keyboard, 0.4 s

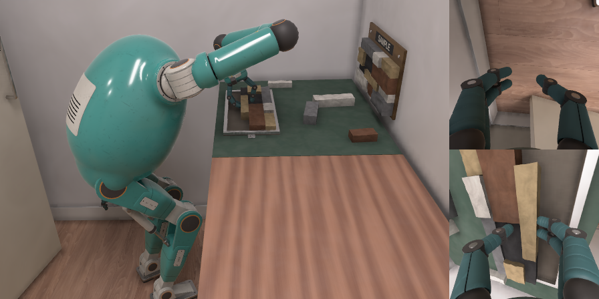R 58 640 1531, 33 94 -1, -94 33 3, 38, tips 0 -27 145, 12 28 147, -12 28 147. L -618 1236 1716, -6 100 5, -1 5 -100, 40, tips 0 29 146, 12 -28 147, -12 -28 147. Base. Camera 1484, -2 49 87, 100 3 0

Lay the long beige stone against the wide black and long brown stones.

R> a9 r15 x5 index 0 -2 0 middle 0 -4 0
